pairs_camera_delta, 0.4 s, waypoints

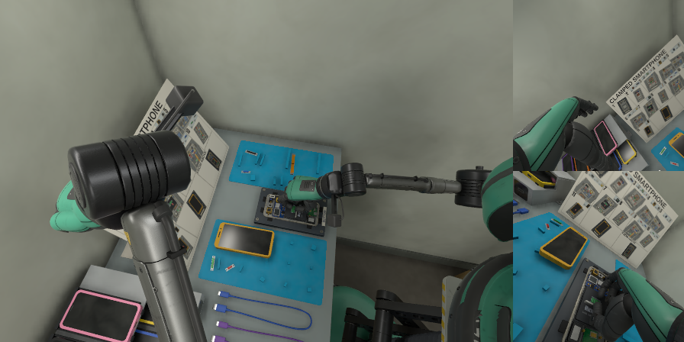R 108 107 816, -5 54 84, -95 -29 13, 1, tips 18 35 107, 18 59 108, 7 43 73, -10 39 64, -21 39 57. L -178 66 394, 1 55 83, 94 29 -20, 96, tips 15 12 123, 21 -106 124, 4 -106 125, -13 -107 122, -28 -104 102. Base. Camera 1617, -1 -55 -84

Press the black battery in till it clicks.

R: position x=-7 y=+6 z=+17 rotation rx=+1.2 ry=-2.5 rz=+1.6 grip=-1 thumb thumb_x=+0 thumb_y=+0 thumb_z=+0 index index_x=+0 index_y=+1 index_z=+0 middle middle_x=+0 middle_y=+1 middle_z=+0 ring ring_x=+0 ring_y=+1 ring_z=+2 little little_x=+0 little_y=+0 little_z=+2 | L: position x=+0 y=+0 z=+0 | base forward=+0 left=+0 turn_left=+0.0
